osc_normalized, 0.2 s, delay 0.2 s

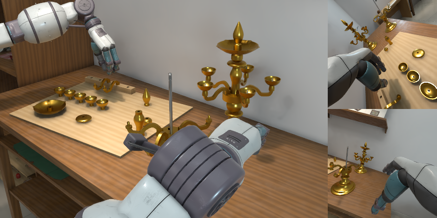R 602 -497 277, 29 43 -86, 88 23 41, 119, tips 21 -14 152, 30 130 154, 6 130 155. L 778 469 153, 13 1 -99, -21 98 -2, 26, tips 21 -35 153, 34 -81 154, 9 -81 154. Base. Camera 236 -939 664, 44 79 -42, 87 -50 -3

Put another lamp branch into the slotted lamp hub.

[0.000, 0.000, 0.000, 0.000, 0.000, 0.000, -1.00, 0.000, 0.000, 0.000, 0.000, 0.000, 0.000, 0.000, 0.000, 0.000, 0.067, 0.307, -0.082, 0.006, -0.004, 0.120, 0.57, 0.000, 0.000, 0.000, 0.000, 0.000, 0.000, 0.000, 0.000, 0.000, 0.000, 0.000, 0.000]
